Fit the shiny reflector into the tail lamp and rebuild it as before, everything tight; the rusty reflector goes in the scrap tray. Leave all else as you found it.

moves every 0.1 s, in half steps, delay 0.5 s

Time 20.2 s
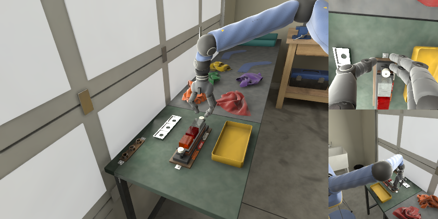C530 R538642481501600498588499453033t500472677i515526678m485528679e644526483

R529498573e531514515
R549498526e545510516
R544496464e537502509
R508494420e496496497
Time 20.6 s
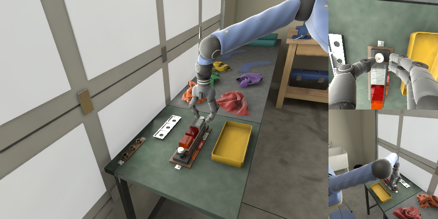C530 R535641468501600500588499453034t500470677i515526678m485526678e639524481

R470494418e458494487
R452498472e448500488
R458504532e461510496
R494500575e498514508
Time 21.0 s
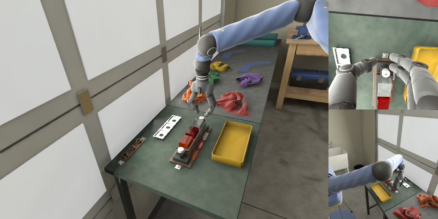C530 R538642481501600498588499453032t500472676i515526678m485527678e644526483

R530498575e531512515
R549498526
R544498464
R508494420
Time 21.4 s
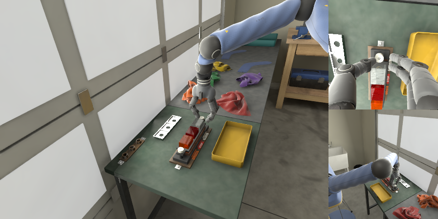C530 R535641468501600500588499453033t500471677i515526678m485526678e639524481

R469494416
R452498472e446496485
R458502532
R494500575
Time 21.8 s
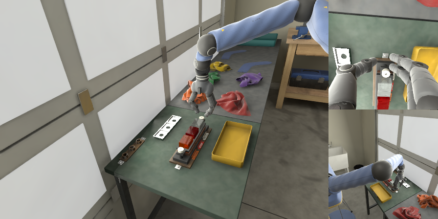C530 R538642481501600498588499453032t500472676i515526678m485527678e644526483

R530498575
R550498527e545506514
R544498464e535498506
R507494418e495494496
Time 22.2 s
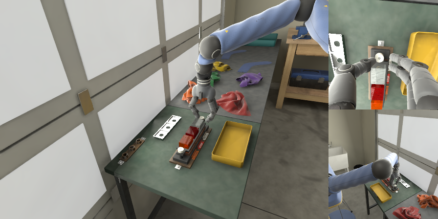C530 R535641468501600500588499453033t500471677i515526678m485526678e639524481

R469494416e457496489
R450498473e448500488
R458504532e460510495
R494500575e499514507
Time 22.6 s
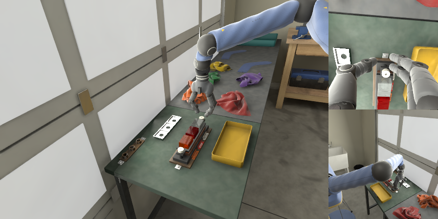C530 R538642481501600498588499453032t500472676i515526678m485527678e644526483

R532496574e532512516
R549498526e545508516
R543498462
R506496421
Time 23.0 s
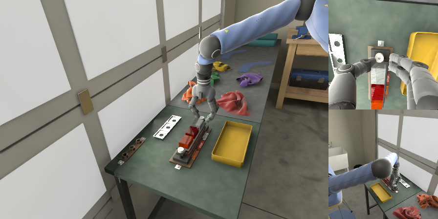C530 R535641468501600500588499453033t500471677i515526678m485526678e639524481

R470494418
R452498472e447498486
R460502531e461504492
R494498575
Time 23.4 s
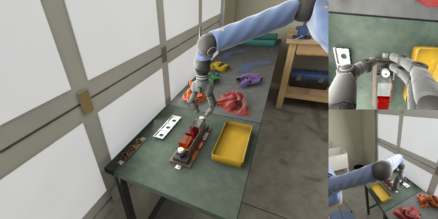C530 R538642481501600498588499453032t500472676i515526678m485527678e644526483

R530498575
R549498526
R543498462
R508494420e494492494
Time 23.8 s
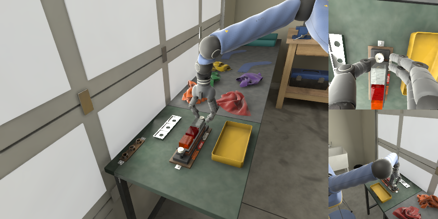C530 R535641468501600500588499453033t500471677i515526678m485526678e639524481

R469494416e457488485
R452498472e447496486
R458504532
R494500575
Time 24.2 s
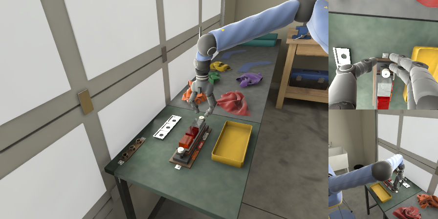C530 R538642481501600498588499453032t500472676i515526678m485527678e644526483

R530496575
R550496527
R544498464e536500507
R508496420e493490492
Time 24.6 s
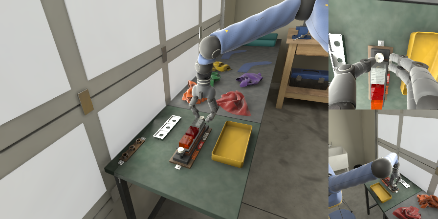C530 R535641468501600500588499453033t500471677i515526678m485526678e639524481

R469494416
R452498472
R457504526
R473500538
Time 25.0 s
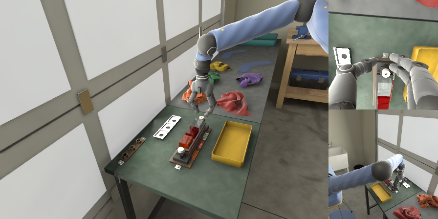C530 R538642481500600498588499453032t500472676i515526678m485527678e644526483

hold
R501496502
Rm500495499
R504498507m500495499
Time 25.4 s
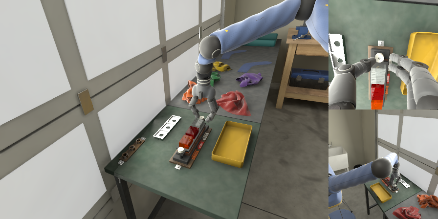C530 R535641468501600500588499453033t500471677i515526678m485526678e639524481

R520498537m500494499e517504506
R538498559m500493498e536506512
R549498526m500489498e545506514
R545498466m500494499e537502509
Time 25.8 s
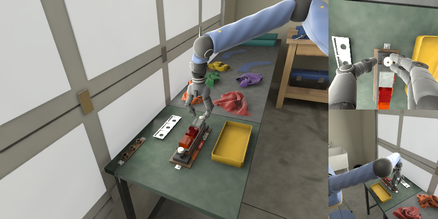C530 R532641473501600498588498453034t500472676i515526678m485530679e636525481

R508494420m500501500e498496497
R469496416m500503501e456494488
R451498470
R460502531
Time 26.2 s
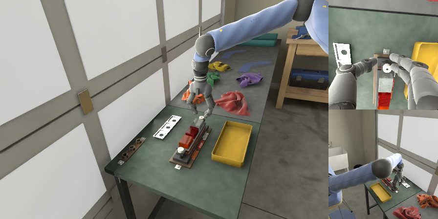C530 R536641480501600498588499453033t500472676i515526678m485529678e641525482

R494500575
R530498575
R550498527e545508514
R544498464m500496499e535498506
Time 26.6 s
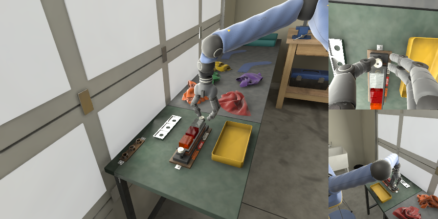C530 R537641469500600499588500453036t500468677i515526678m485525678e642524481

R508494420e494492494
R469494416e458494487
R452498472e448500488
R460504531
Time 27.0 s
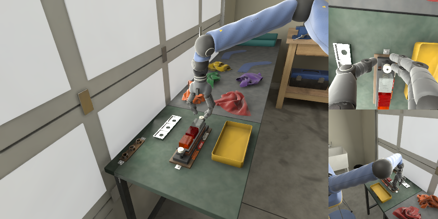C530 R536641480501600498588498453034t500472676i515526678m485530679e641526482

R494500575
R529498573
R547496527
R544496464e535498506
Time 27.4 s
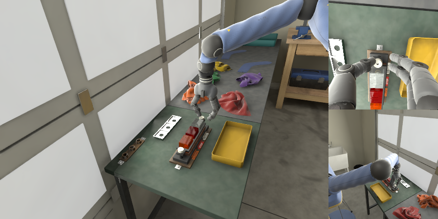C530 R537640469500600499588500453036t500468677i515526678m485527678e642523481

R508494420e496490493
R469496416e458492487
R452500472
R458504532
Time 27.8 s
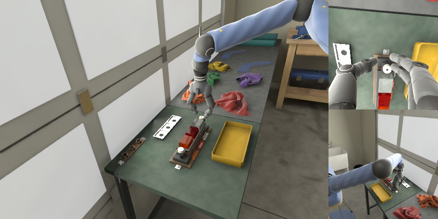C530 R536641480501600498588498453033t500472676i515526678m485530679e641525482

R494500575
R529496573
R549496526e544504512
R544498464
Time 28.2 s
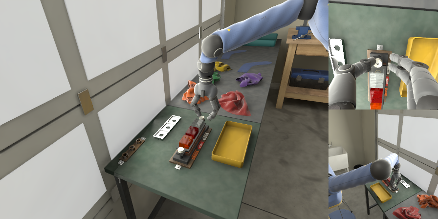C530 R537640469500600499588500453036t500468677i515526678m485527678e642523481

R506494421
R469496416
R452500472e447498486
R461502533
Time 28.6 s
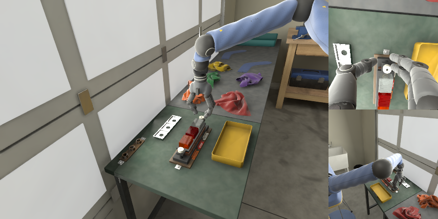C530 R536641480501600498588498453033t500472676i515526678m485529679e641525482

R494498575
R530496575
R546498525
R543498462e535498506
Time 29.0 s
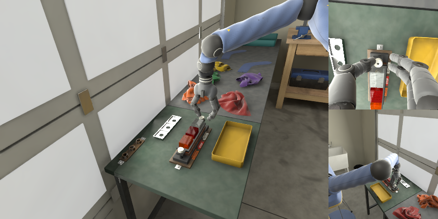C530 R537640469500600499588500453036t500468677i515526678m485527678e642524481

R508494420e496490493
R472494417e458492487
R452500472
R459504534
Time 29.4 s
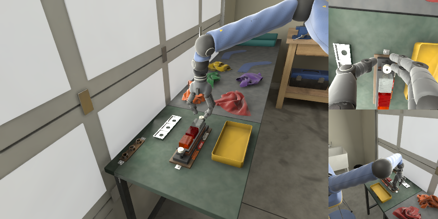C530 R536641480501600498588498453033t500472676i515526678m485529679e641525482

R494500575
R529496573e531512515
R548496524e544504512
R544498464
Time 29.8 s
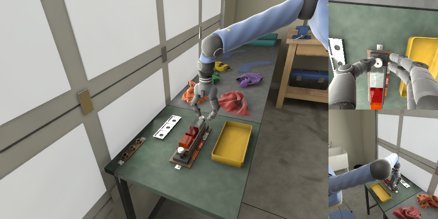C530 R537640469500600499588500453037t500467677i515526678m485527678e642523481

R506494421
R471496415502498499500
R461502460499486498500
R474508507499476498500e470500491
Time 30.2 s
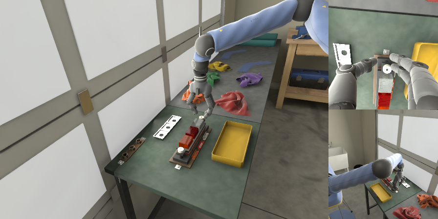C530 R536641480501600498588498453033t500472676i515526678m485530679e641525482

R489504525498476501500t500503500
R497496511500482500500t500501500
hold
Rt500499500
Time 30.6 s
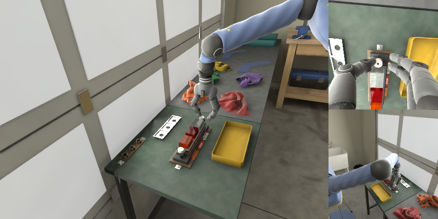C530 R537640469500600500588500453036t500468677i515526678m485527678e642523481

R501498497500500500500
hold
R501498497500504500500
R501498497500520500500
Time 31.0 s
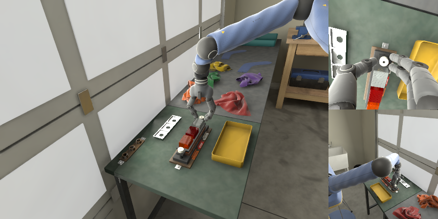C530 R534642471501600499595499468031t500473677i515526678m485527678e638523480

R499498498500534500500
R492496507500526500500
R488494520
R506494547
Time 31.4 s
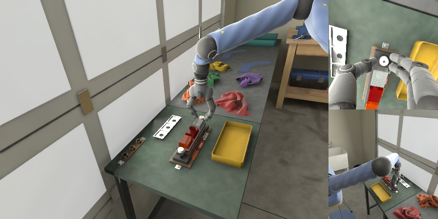C530 R534642471501600499595499469032t500472677i515526678m485527678e638523480

R531496560e535506513
R548498524m500493499e546502513
R544498464e537500509
R507494423m500499500e498496497
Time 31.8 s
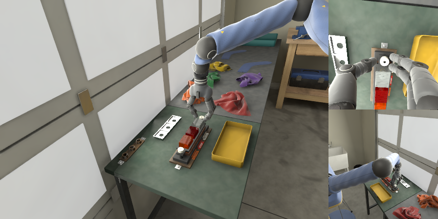C530 R533642472501600499588498453032t500472677i515526678m485527678e638524481

R470494418e458494487
R451498470e450500489
R459502530t500507499e461510496
R495500574e500514509
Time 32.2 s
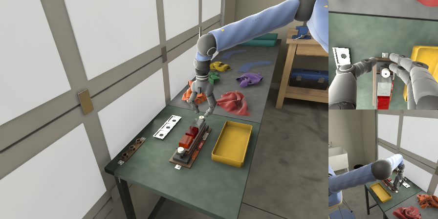C530 R538642480501600498588498453032t500472677i515526678m485527678e643525482

R530498575t500501500e534512515
R547498527
R543498462
R506494421
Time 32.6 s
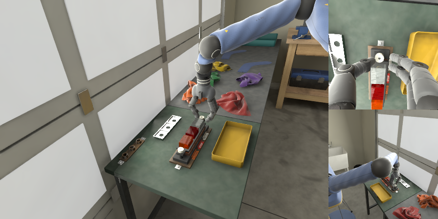C530 R535641468501600499588499453034t500470677i515526678m485526678e639523480

R470494418e461492487
R452498472e449496487
R460502531e463508495
R495500574t500503499e499514507
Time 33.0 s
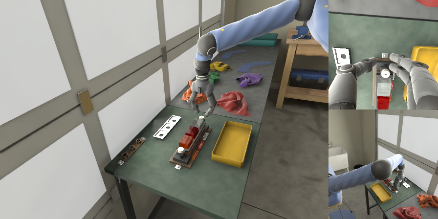C530 R538642480501600498588498453032t500472677i515526678m485527678e643525482

R530498575t500501500e534512515
R546496525
R543496462
R506494421
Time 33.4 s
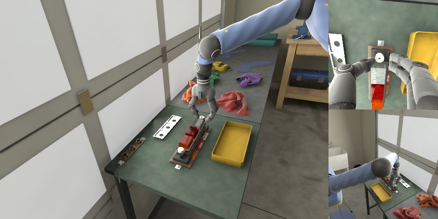C530 R535641468501600499588499453034t500470677i515526678m485527678e639523480

R470496418e461494487
R452500472e448496485
R460502531
R495498574t500503499
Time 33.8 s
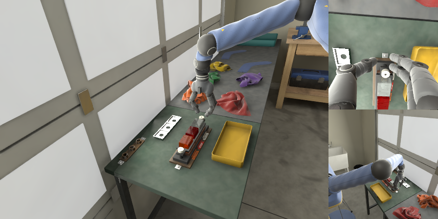C530 R538642480501600498588498453032t500472677i515526678m485527678e643525482

R530496575t500501500
R548496524
R543498462e536498507
R506496421e497490495
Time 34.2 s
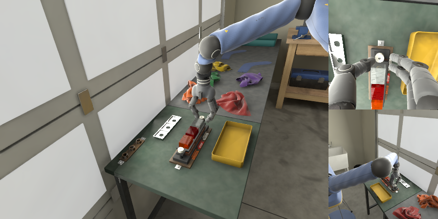C530 R535641468501600499588499453034t500470677i515526678m485527678e639523480

R469496416e458492487
R452498472
R460504531t500507498
R495500574
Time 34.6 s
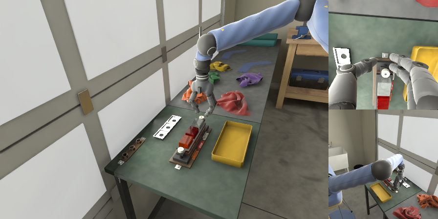C530 R539641480501600498588498453032t500472677i515526678m485527678e644525483

R530496575t500500499e533510514
R547496527t500499500
R543496462
R508496420
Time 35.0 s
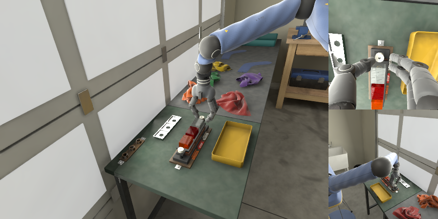C530 R535641468501600499588499453034t500470678i515526678m485527678e639523480

R471496415502498499500e461492487
R461502462500486500500e455494486
R473506508499474498500t500507499
R489502525499476498500
